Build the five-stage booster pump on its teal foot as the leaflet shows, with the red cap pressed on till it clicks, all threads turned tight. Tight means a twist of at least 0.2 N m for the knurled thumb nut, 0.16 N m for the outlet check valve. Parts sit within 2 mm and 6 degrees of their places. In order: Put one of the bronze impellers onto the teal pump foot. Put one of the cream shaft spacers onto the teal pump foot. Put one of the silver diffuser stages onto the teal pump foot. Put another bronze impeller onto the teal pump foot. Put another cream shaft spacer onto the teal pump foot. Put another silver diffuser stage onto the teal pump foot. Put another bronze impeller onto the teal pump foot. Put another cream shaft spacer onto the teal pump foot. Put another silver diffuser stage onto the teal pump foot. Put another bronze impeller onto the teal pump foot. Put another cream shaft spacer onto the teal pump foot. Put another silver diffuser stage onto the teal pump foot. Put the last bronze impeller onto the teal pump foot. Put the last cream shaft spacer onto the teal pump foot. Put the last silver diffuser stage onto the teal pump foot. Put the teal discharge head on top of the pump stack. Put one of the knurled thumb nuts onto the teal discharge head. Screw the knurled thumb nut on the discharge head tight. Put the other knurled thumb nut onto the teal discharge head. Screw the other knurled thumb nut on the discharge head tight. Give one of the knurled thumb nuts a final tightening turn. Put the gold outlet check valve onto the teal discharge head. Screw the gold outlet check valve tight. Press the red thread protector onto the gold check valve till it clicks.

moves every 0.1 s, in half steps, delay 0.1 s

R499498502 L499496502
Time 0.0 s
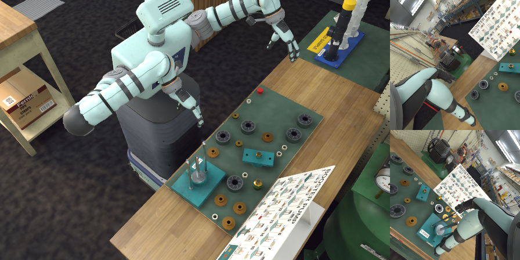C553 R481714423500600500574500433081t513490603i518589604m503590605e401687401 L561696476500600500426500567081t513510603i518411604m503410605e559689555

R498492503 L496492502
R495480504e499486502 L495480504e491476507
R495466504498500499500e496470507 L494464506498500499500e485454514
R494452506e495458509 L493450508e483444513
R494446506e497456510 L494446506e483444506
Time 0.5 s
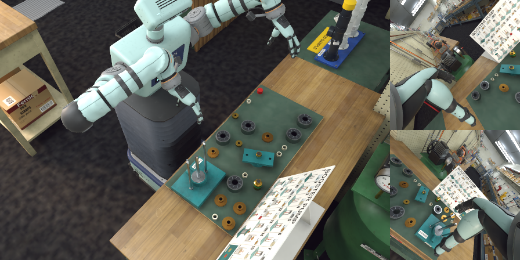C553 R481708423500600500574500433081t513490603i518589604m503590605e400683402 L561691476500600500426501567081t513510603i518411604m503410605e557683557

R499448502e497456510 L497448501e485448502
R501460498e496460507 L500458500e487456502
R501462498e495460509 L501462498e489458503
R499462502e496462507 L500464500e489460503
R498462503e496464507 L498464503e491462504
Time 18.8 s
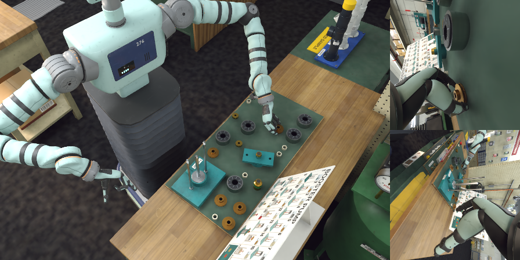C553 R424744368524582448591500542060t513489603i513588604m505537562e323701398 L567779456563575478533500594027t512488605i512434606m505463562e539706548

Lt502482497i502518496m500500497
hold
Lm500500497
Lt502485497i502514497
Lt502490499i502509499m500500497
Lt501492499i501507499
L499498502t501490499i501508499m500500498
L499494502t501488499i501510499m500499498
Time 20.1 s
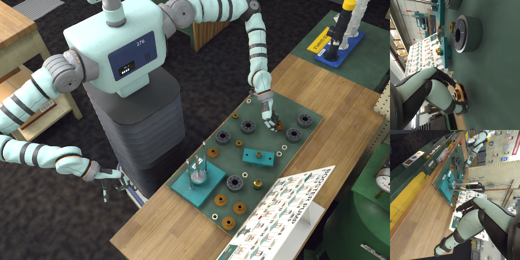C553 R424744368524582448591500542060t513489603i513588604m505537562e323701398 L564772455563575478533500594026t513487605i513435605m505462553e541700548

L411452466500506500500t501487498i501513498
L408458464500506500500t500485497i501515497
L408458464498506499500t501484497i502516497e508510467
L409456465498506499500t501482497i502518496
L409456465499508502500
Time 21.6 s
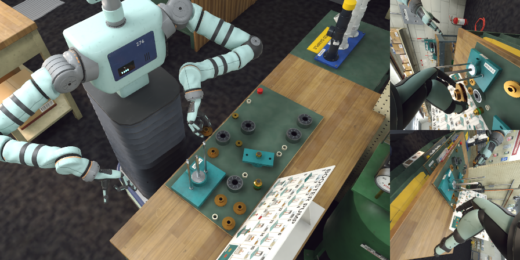C553 R424744367524582448591500542060t513489603i513588604m505537562e323701398 L493739426558575468549500587025t513487605i513436605m505462553e538713500

L447458436497508501500
L476462418500508500500
L503472418500506500500
L521480426499506502500
L530492446
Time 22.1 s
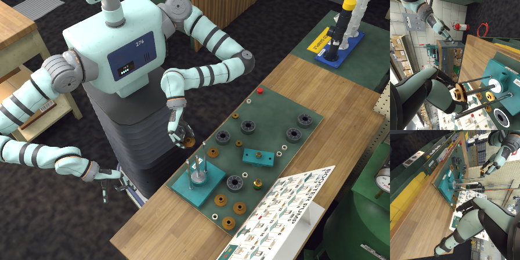C553 R423744367524582448591500542060t513489603i513588604m505537562e323701398 L478729408556575464554499584025t513487605i513436605m505462553e529708479

L529502466
L521502485
hold
hold
hold
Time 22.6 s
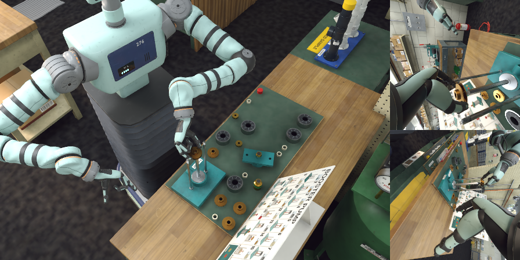C553 R424744367524582448591500542060t513489603i513588604m505537562e323701398 L484729397555575463556500583025t513487605i513436605m505462553e529706479

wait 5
L501496505
hold
hold
hold
L502504501498494499500
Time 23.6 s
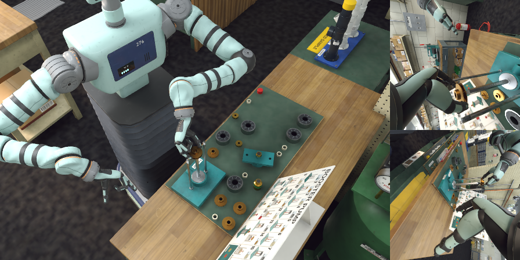C553 R424744367524582448591500542060t513489603i513588604m505537562e323701398 L484728397555575463556500583025t513487605i513436605m505462553e529706479

L504512500499490497500
L502516501499494497500
L501516503
L501520503
L501526503
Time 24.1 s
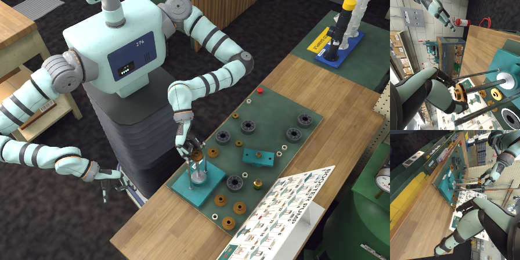C553 R423744367524582448591500542060t513489603i513588604m505537562e323701398 L485732397558574465552500585025t513487605i513436605m505462553e528709479

L500544504
L500558504
L501564503e493528512
L501568503e493528512
L500568504e490532513
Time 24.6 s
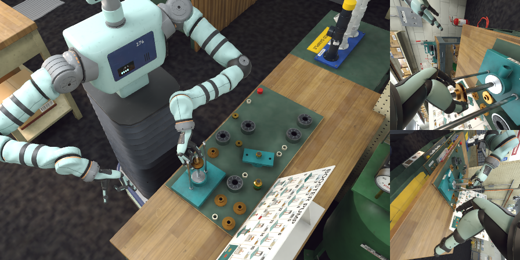C553 R423744367524582448591500542060t513489603i513588604m505537562e323701398 L485746396558574465552500585025t513487605i513436605m505462553e526716481

L500566504e488530512
L502558504
L502550504
L500534504
L500518504
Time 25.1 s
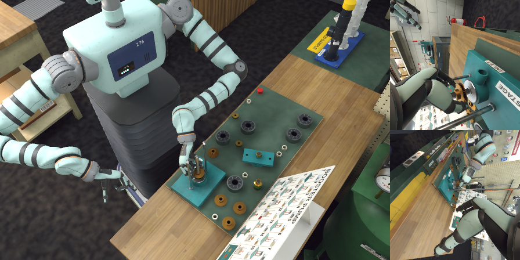C553 R423744367524582448591500542060t513489603i513588604m505537562e323701398 L485763396558574465552500585025t513487605i513436605m505462553e523724484

L501506503
hold
hold
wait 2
R522504502497500501500t500505501i500494501 Lt501491499i501509499
R547514500496500500500t500511501i500489501 L499496506t499500500i500501500
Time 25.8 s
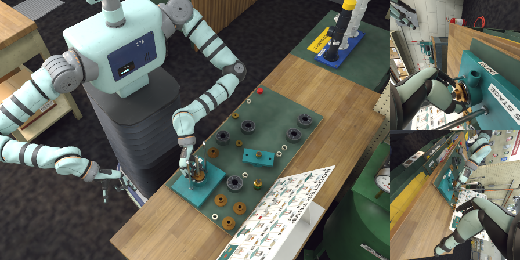C553 R424744367524582448591500542060t513489603i513588604m505537562e323701398 L485766397558574465552500585025t513487605i513436605m505462553e522725485

R572524496497500498500t500512501i500488500e562576474 L492492509t500501500i500499500
R590530498497500498500t500513500i500492499e584588473 L484486519t500502500i500499500
R599530498495500497500t500512500i500492499e593584476 L476476537500502500500t500503500i500499500
R600530499495500497500t500512500i500489500e596574483 L478466557500506500500t500504500i500498500
R599530501495500497500t500503500i500495500e599564489 L510468573500512500500t500504500i500496500m500501504
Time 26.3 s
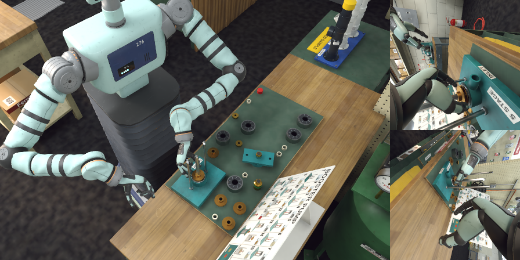C553 R444752365525580446591500542036t513506605i513572605m505537562e341720391 L482764401557574464553500585028t512489605i513433605m505462553e523726486

R598532500494500499500t500509499i500492499m500500499e598554496 L547478586500518500500m500500505
R599534498t500499500i500498500m500500501e598546500 L562488591500522500500m500500505
R600532497495500497500t500503500i500496500m500500501 L567496591502522501500m500500505
R598532496495500497500i500500501 L566508588502522501500t501500500m500501504
R595532496495500497500t501514498i501487498m500500498 L563518586500524500500
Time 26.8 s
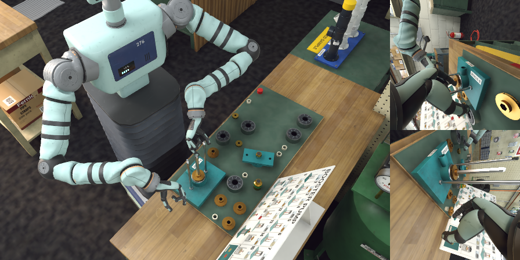C553 R471761364527577443591500542024t513513604i513563605m505536563e368734390 L492759422550574455566500575033t512492605i513429605m505463559e538716509

R595532496495500497500t500502500i500499500m500500499 L561528585500524500500m500500502
R593532497495500497500t500505499i500495499 L559534581500522500500
R574524497t499497501i499505501m500500501 L547530565500518500500
R550516497497500498500 L534520548502512501500
R524508498 L517510526
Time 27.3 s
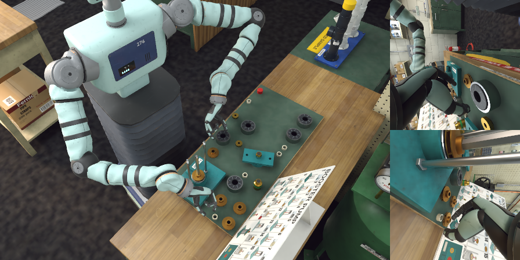C553 R495770363528575440590501543014t513520604i513557605m505536562e393737393 L506766442541574446579500561033t513492605i513429605m505463562e543703537

Rt500499500
hold
R496498500
hold
hold
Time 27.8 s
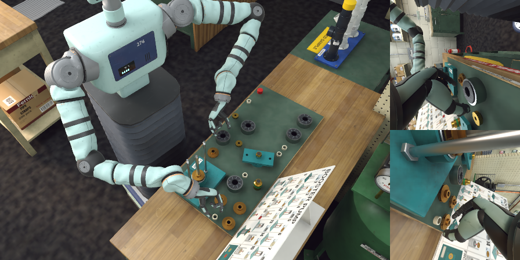C553 R500772362528574439590501543018t513518604i513561606m505536562e396736394 L510768446539574446581500558033t513492605i513429605m505463562e543701540

hold
hold
L497496498
R497496498 L496496495
L497498498
hold
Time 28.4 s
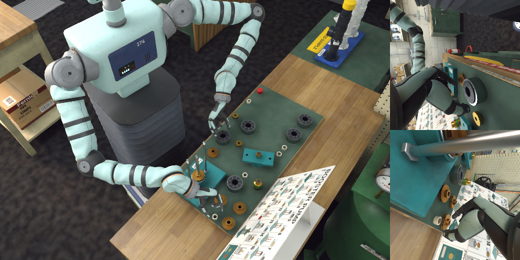C553 R500772362528574439590501543018t513518604i513561606m505536562e396736393 L510768446539574446581500558033t513492605i513429605m505463562e543701539

hold
hold
R495510501
R492522502501502498500
R495522501
R497518501
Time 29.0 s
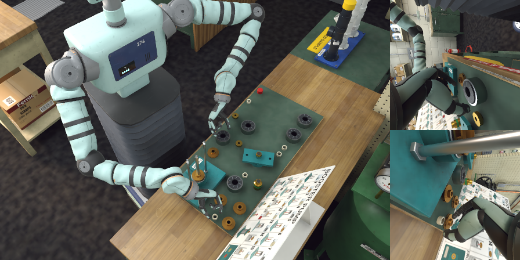C553 R499774362528574439590500543018t513518604i513561606m505536562e396737394 L510768446539574446581500558033t513492605i513429605m505463562e543701539

R497516501
R497514501
R497508501
hold
hold
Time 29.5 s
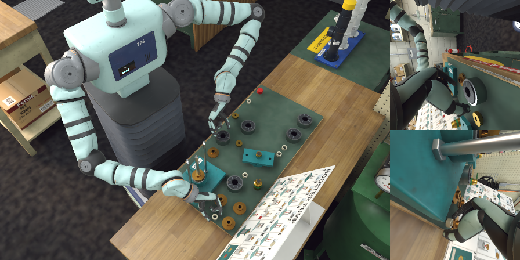C553 R499779362528574439591500542018t513518604i513561606m505536562e396738396 L510768446539574446581500558033t513492605i513429605m505463562e543701539

hold
Rt500505500i500494500
hold
Rt500505500i500494500
Rt500504500i500495500
Rt500504500
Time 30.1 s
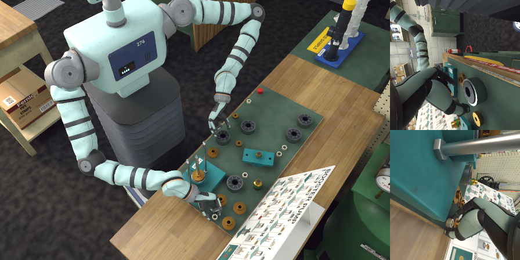C553 R499779362528574439591500542011t513523604i513555606m505536562e396738396 L510768446539574446581500558033t513492605i513429605m505463562e543701539

Rt500502500
Rt500505499i501493498m500500499
Rt501510497i502487496m500500497
Rt501514495i502485494
Rt501513496i502487496m500500497
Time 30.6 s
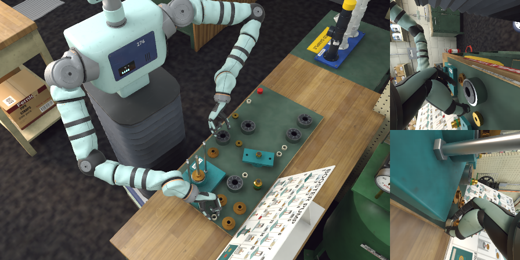C553 R499779362528574439591500542006t513525604i513551605m505537560e396738396 L510768446539574446581500558033t513492605i513429605m505463562e543701539

R497488501m500500497
R497472501t501515495i502485495
R499448502500498500500t501514496i502486495m500500497
R499424502500494500500t501511497i502489496
R497408501500490500500t501509498i502491497m500500497
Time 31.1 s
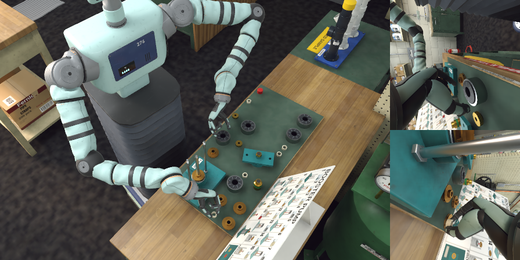C553 R499771362529574439590500543006t513525604i513550605m505537556e395737394 L510768446539574446581500558033t513492605i513429605m505463562e543701539

R496402500500486500500t501507499i501493498e495462465
R494400506500484500500t501505499i501495499m500501498
R490402517500484500500i500496499m500501500
R482408534502484501500t500504499i500497499m500500502
R476416551503482499500t500503499i500497499m500499503
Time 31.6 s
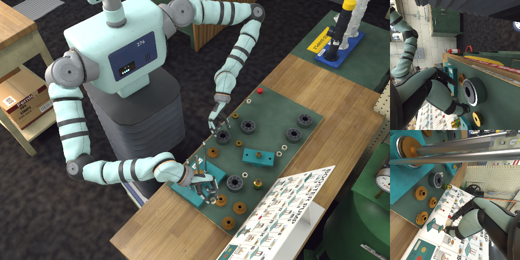C553 R498746365537574443584500555007t513525605i513551606m505538554e393727385 L510768446539574446581500558033t513492605i513429605m505463562e543701539

R472426563501482498500t500502499i500497499m500499503
R469434568500484500500i500498499m500500503
R467438571502484501500i500497499
R468438574502484501500t501507498i501494498
R467442576500484500500t501511497i502489496m500500499e493478489
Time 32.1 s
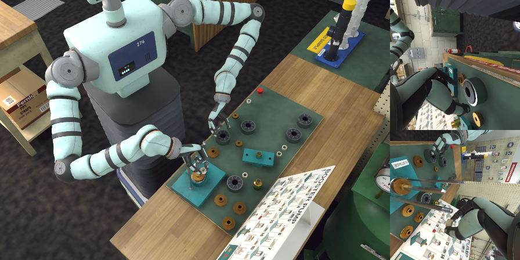C553 R490727383545574450575500567007t513524604i513552605m506537558e388719379 L510768446539574446581500558033t513492605i513429605m505463562e543701539

R464452576502482501500t502516495i503484494m500500497e493482491
R465482563502482501500
R471528541502484501500t501516495m500500497
R485548517502488501500
R506536494m500500498
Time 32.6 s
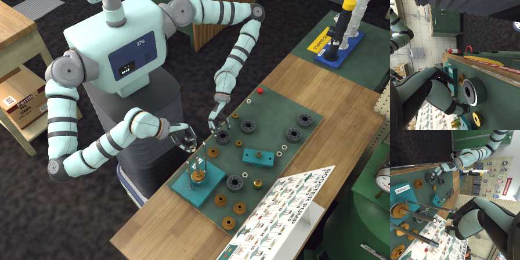C553 R483723398551574456565500576005t513526604i514550605m506537555e383718378 L510768446539574445581500558033t513492605i513429605m505463562e543701539

R514518488500498500500
R508506495
Rt502514496m500501499
Ri501486495
hold
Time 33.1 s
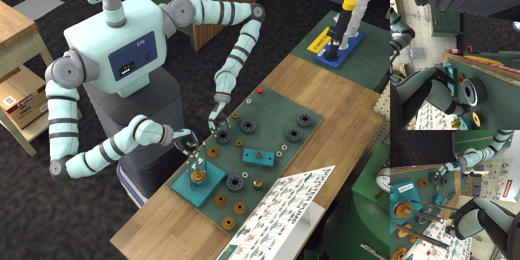C553 R485729397552574458563500578006t513526604i514550605m506537553e383721380 L510768446539574446581500558033t513492605i513429605m505463562e543701539

Rt502513496i502487496
Rt502512496i502488496
Rt502511497i502489496
Rt501509498i501490497
Rt500508498i501492497
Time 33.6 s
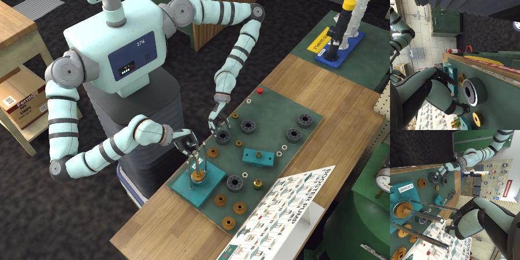C553 R485729397552574458563500578006t514526604i513551605m506538553e383721380 L510768446539574446581500558033t513492605i513429605m505463562e543701539

Rt500508498i501492498
R499502502501500498500t500507498i501493498 Lt500506500i500494500
R502510501502500497500 Lt500509500i500491500
R502516501502500497500t501506498i501494498m500500501
R501518503t501505499
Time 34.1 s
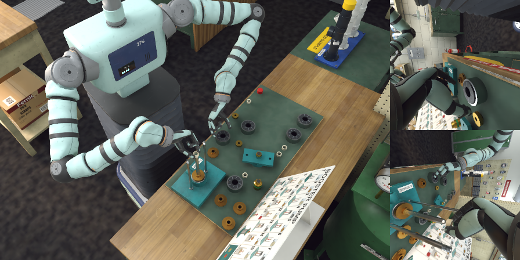C553 R485730397553574459563498578007t513525604i513551606m506538553e383722380 L510768446539574446581500558043t513498605i513423606m505463562e543701539

R499524502m500499502
R497532501t500508498i501491498
R497546501t501512497i502489497m499500500e491532523
R499560502m500501499e490540529
R497568501t500509498i501491497e488538528
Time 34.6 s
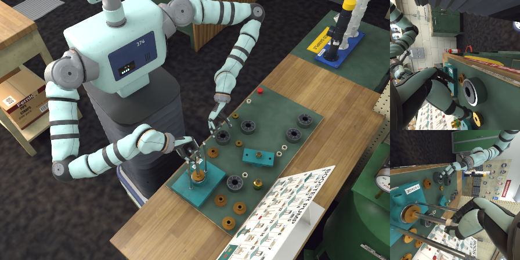C553 R485739397554574459563498578006t513525604i513551606m505537554e381728384 L510768446539574446581500558047t513501605i513421606m505463562e543701539

R497570501500500500500t500506499i501493498e488534528
R497566501t500505499i501495499m500500501e489530526 L499504502
R499558502t500504499i501496499m500499502e492526525 L499516502501502498500
R499546502t500503499i500497499m500499503 L499522502
R497528501m500499503 L497520501
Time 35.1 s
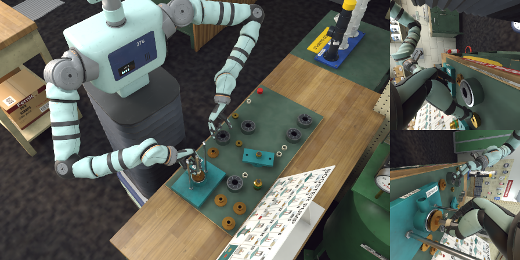C553 R486759397554574459562498578007t513525605i513551606m506537555e378737392 L510771446539574445582500558047t513501605i513421606m505463562e543702539

R497514501t500503499i500497499m500500503 L497518501
Rt500502499m500500503 L496516502
R499498502 L499512502
Rt501506499i501495499
Rt501510498i501492498m500500499
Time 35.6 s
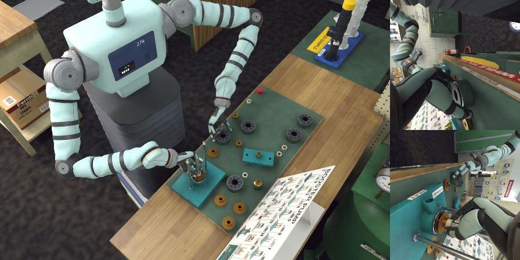C553 R485762397554574459563498578007t513524604i513551606m506537559e377738393 L510776446539574446582500558047t513501605i513421606m505463562e542706539

Rt501514496i502488496m500500497 L497498501
R497498501t501511497i502489496
Rt500508498i501492497m500500497
Rt501505499i501494498
Rt500503499i500497499m500500499 Lt500495500i500504500
R496496502t500501500i500499500m500500501
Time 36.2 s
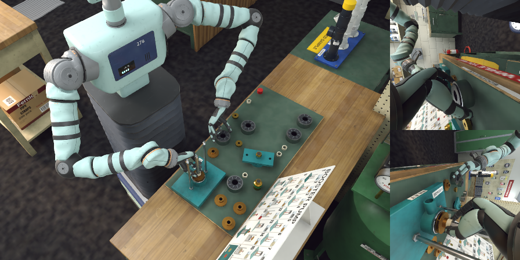C553 R485762397554574459563498578006t513525604i513551605m506537555e377738393 L510776446539574446582499558047t513501605i513421606m505463562e542706539

R492494505t500499500i500501500 Li500504500
R487490511t500499500i500501500 Lt500496500i500504500
R471482518t500498500i500502500 Lt500496500i500504500
R450470521500502500500t500498500i500503500 Li500499500
R431466506502508501500t500495500i500507500m500500502 Lt500501500i500501500
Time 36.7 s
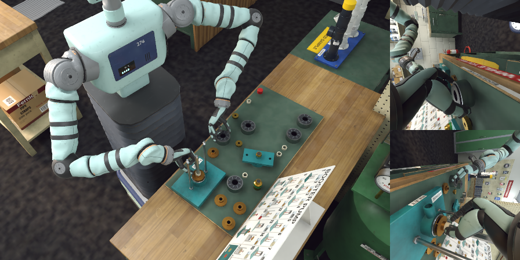C553 R482760399554574459563498578009t513523604i513553606m506537556e374738394 L510776446539574446582500558038t513495605i513425605m505463562e542706539

R419470475504516505500t500497500 Lt500492500i500510500m500500499
R415474452504520505500e421470495 Lt501482499i501520499m500500497
R413476443504520505500m499500504e417464499 Lt501475497i502526497
R413478443504520505500 L499486502i502524497m500500497
R413478443504522505500m500500502 L499468502t501474496i502525496m500500497
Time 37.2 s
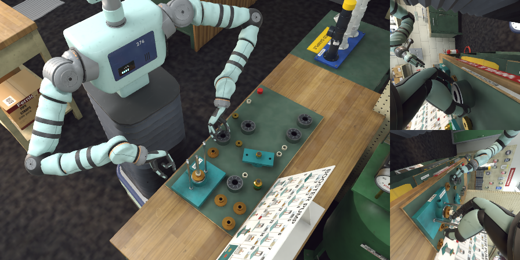C553 R458752390544577454574498567016t512520604i513560606m505537560e354732393 L509776446539574446582499558035t513494605i513428606m505463560e542706539

R413476443504522505500m500500502 L490446494
R413476443504522505500i500499500e423440512 L475426483498498499500m500500497e514460476
R413478443504522505500e429438518 L457418470498494499500
R414478444504522505500e435432519 L441420458500492500500
R425478450502518504500e447436519 L434426451500490500500m500500498
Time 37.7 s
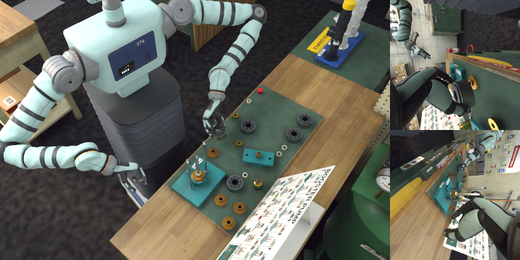C553 R437747376533580450585498553016t512520604i513559606m505536562e332715395 L505761442540574446580499559035t513493605i513428606m505463556e545699534

R442482461502514504500e462452517 L432428450500490500500
R463488476501510503500e479472511 L434428451500490500500
R485494491e491488504 L434428451500492500500m500499498
L433428453500492500500
L433428453498490499500
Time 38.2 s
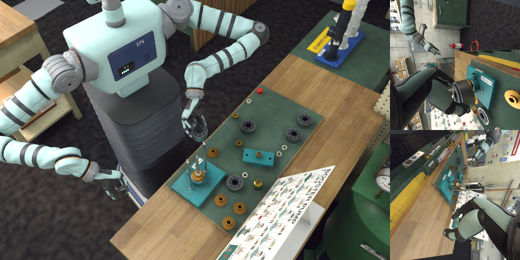C553 R424744367525582449590499543016t512520604i513559606m505536562e323704399 L487742429545574451575499566035t513493605i513428606m505463554e544700508

L432428450498490499500
L432428450498490499500
L457438444498488499500
L496458432500488500500
L533484433499488502500
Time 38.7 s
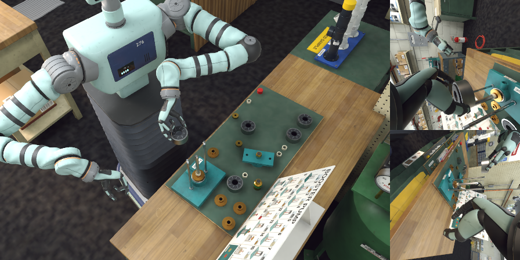C553 R423744367525582448590499543016t512520604i513559606m505536562e323704399 L470723412551574456567498575035t513493605i513428606m505462553e533692478

L557504443497492501500
L561514457498494499500
L550514471
L531510483
hold
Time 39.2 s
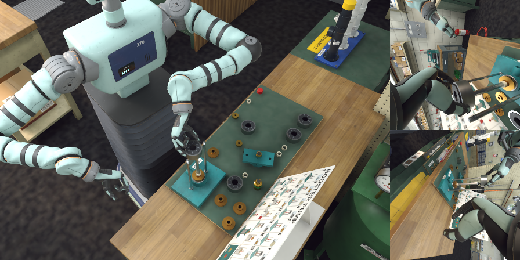C553 R424744367525582448590500543016t512520604i513559606m505536562e323704399 L483725398553574459562499579035t513493605i513428606m505462553e533692478

hold
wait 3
L501496503
L501496503
hold
hold
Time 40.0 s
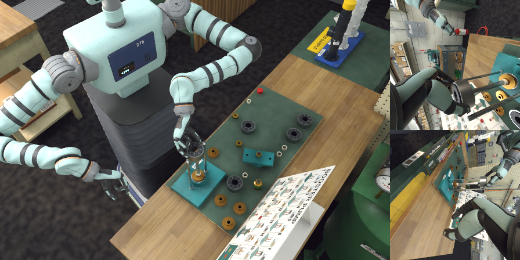C553 R424744367525582448590499543016t512520604i513559606m505536562e323704399 L483726398553574459562499578035t513493605i513428606m505462553e533693478

hold
hold
R501496505 L501496505
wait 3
L503504502497500498500
L506512501495500497500
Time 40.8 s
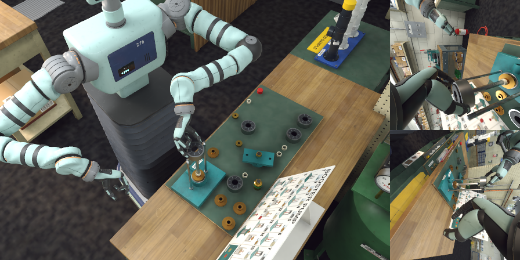C553 R424744368525582448590499543016t512520604i513559606m505536562e323704399 L484726398553574459562499579035t513493605i513428606m505462553e533693479

L503514502
L501516503
L501524503
L499534502e498518503
L498548503
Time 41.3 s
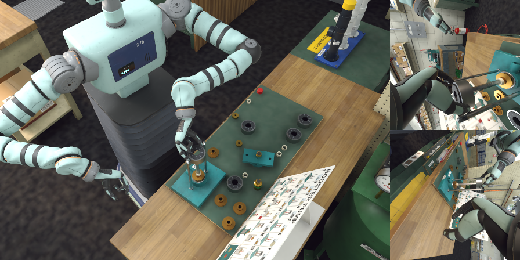C553 R424744367525582448590499543016t512520604i513559606m505536562e323704399 L484731398554572458562500579035t513493605i513428606m505462553e533697480

L500558504
L501564503
L499566502
L498566503
L500562504
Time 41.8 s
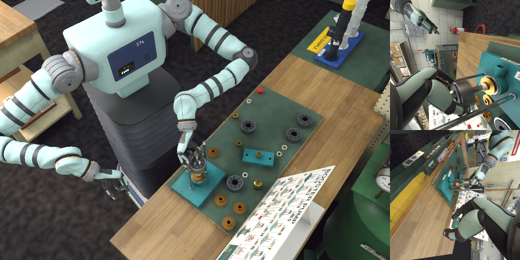C553 R424744368525582448590499543016t512520604i513559606m505536562e323704399 L484748397554572458562499579035t513493605i513428606m505462553e531708482

L500556504
L498546503
L500532504
L501518503
L501506503
